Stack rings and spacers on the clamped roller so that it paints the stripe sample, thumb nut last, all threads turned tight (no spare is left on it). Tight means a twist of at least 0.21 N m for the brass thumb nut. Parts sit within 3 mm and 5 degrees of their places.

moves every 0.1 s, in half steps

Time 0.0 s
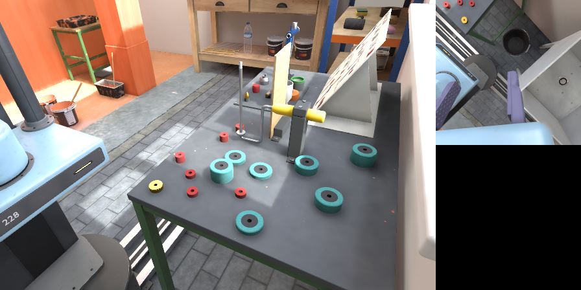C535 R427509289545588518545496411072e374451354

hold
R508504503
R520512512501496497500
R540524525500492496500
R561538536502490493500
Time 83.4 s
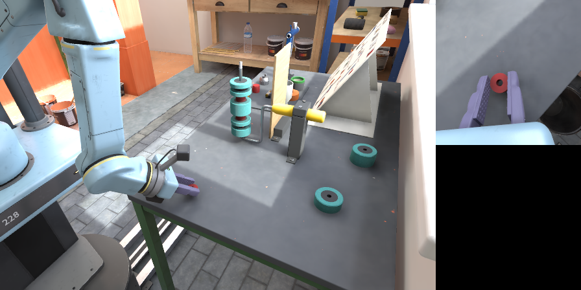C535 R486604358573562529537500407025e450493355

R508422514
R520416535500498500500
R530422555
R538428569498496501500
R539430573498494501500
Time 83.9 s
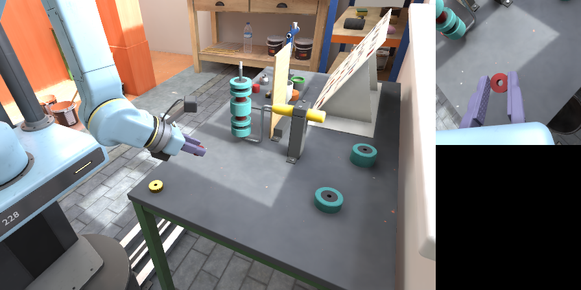C535 R492583369573562530538500408025e434474366

R540430575500496500500
R538430575500496500500
R541430576500496500500
R540432575500496500500
R540432575500496500500
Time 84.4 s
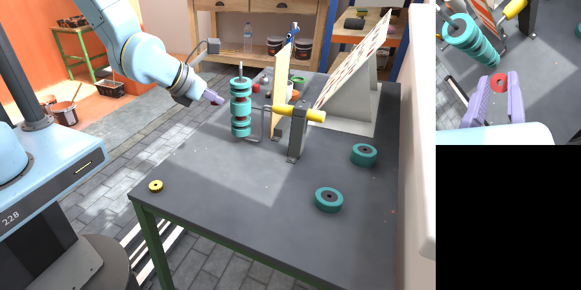C535 R503564391571562533542500409025e421465375

R537432573502494499500
R535436568
R531446557500496500500
R522462541
R514476525
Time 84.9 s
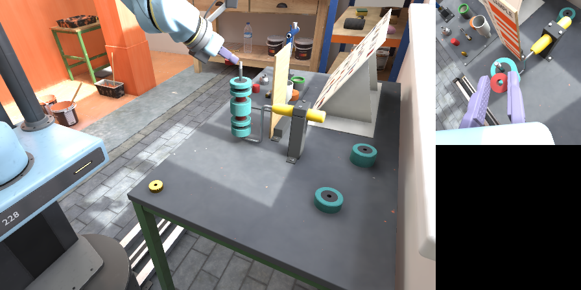C535 R511548407570562536546500411025e417462375

R506488510
R501496502499500498500
hold
hold
R511502506
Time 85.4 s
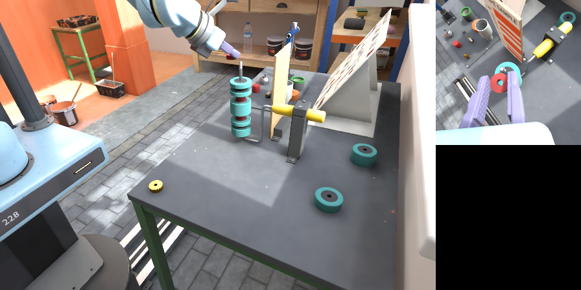C535 R512547409570562536546500411025e416462376

R521504511
R525508514
R521512511
R513514506
R504516500
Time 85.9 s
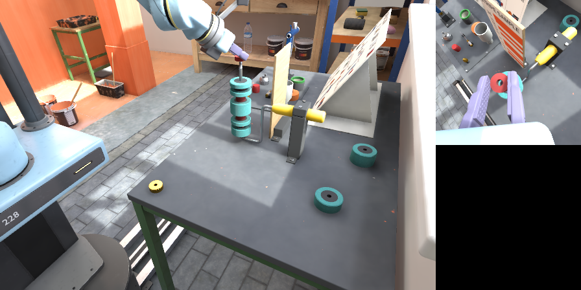C535 R517549412570562536546500411025e421465378

R500514500
R500516500
R500520500
R500526500
R498536501
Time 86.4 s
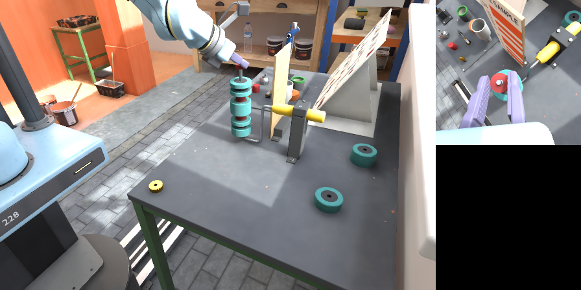C535 R517554412570562536546500411025e424467381

R499542498
R500534500
R500522500
hold
hold
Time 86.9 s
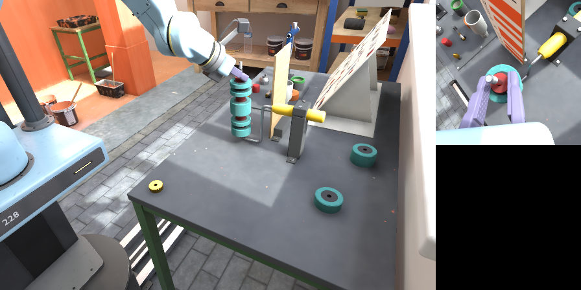C535 R517562412570561536546500411025e427470385

hold
R500500500501500502515
hold
R500500500
hold
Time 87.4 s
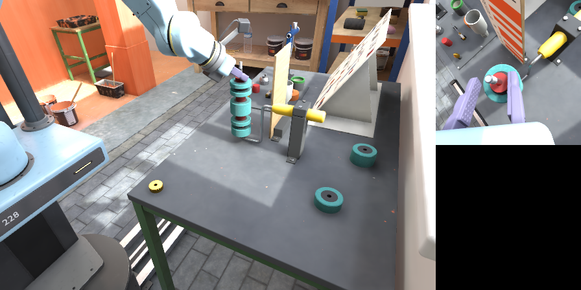C535 R517562411570562536546500411040e427470385

R497500499
R490492491
R481484479500500500532
R477478453499502498500e476478466
R483476429499506498500
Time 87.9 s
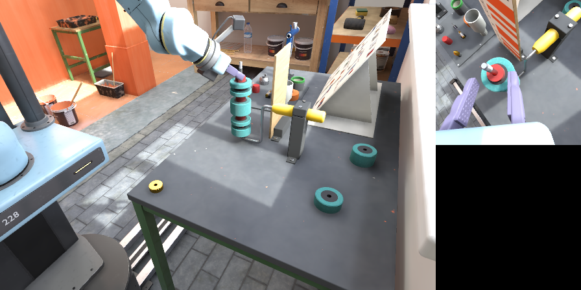C535 R514559406570562535545500411048e424467381

R507488409501510497500
R533504403503512497500
R547518402503514497500
R547524402501514497500
R550532407500514496500
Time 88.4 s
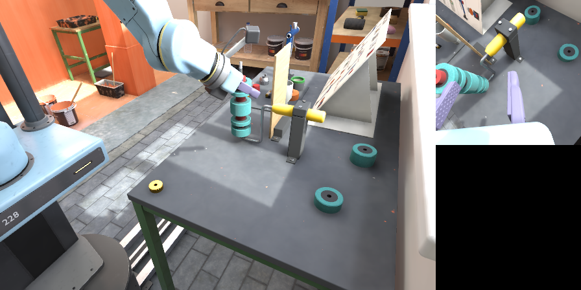C535 R522560380576559528535500406072e429470370

R556540412500516496500
R557548420500514496500
R555556422500514496500
R557562431502514495500
R559566436500516496500
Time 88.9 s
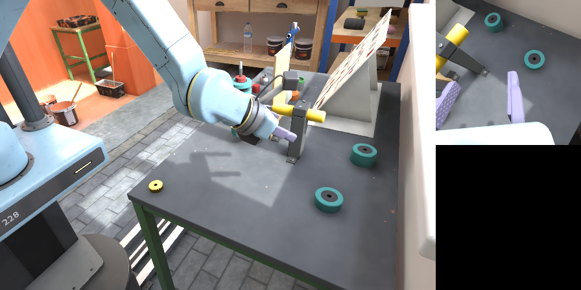C535 R537574358581556518521500402072e445485363

R559572442500514496500
R557574448500512496500
R554570451500512496500
R545558461500512496500
R530540473499508498500
